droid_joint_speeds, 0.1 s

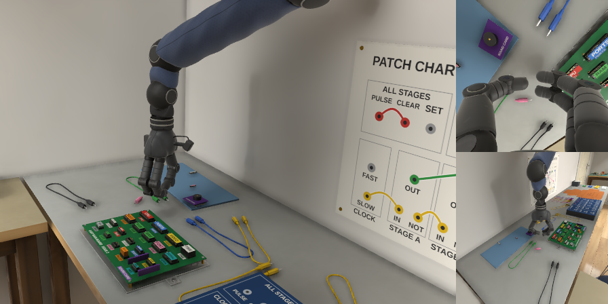R joints 85 45 -113 107 -65 -11 -20, 673 -266 53, -1 0 -100, -99 16 1, 12, tips 0 -18 158, 15 16 160, -15 16 160. Torso joints 840. Camera -346 -635 507, 94 18 -30, 20 -98 4

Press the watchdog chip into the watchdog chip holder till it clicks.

[0.04, -0.21, -0.05, -0.66, 0.08, 0.29, -1.26, 0.92, 0.000, 0.000, 0.000, 0.000, 0.000, 0.000, 0.000, 0.000, 0.000, 0.003]
